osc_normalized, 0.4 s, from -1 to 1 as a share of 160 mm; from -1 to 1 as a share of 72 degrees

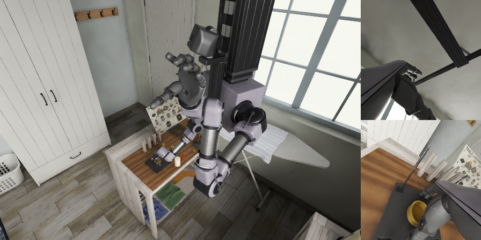R 308 -383 48, 0 0 -100, -3 -100 0, 96, tips 15 -12 123, 26 104 125, 5 106 126, -11 40 66, -27 38 59. L 512 331 1127, 86 44 25, 36 -18 -92, 96, tips 15 12 123, 26 -105 124, 5 -106 125, -16 -106 122, -40 -102 103. Base. Camera 660 687 1322, -37 -70 -61, -88 47 0

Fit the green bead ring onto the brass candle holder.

[0.001, 0.000, 0.280, 0.000, 0.000, 0.000, -1.00, 0.000, 0.000, 0.000, 0.000, 0.000, 0.000, 0.000, 0.000, 0.000, 0.000, 0.000, 0.000, 0.000, 0.000, 0.000, 0.000, 0.000, 0.000, 0.000, 0.000, 0.000, -1.00, 0.000, 0.000, 0.000, 0.000, 0.000, 0.000, 0.000, 0.000, 0.000, 0.000, 0.000, 0.000, 0.000, 0.000, 0.000, 0.000, 0.000, 0.000]
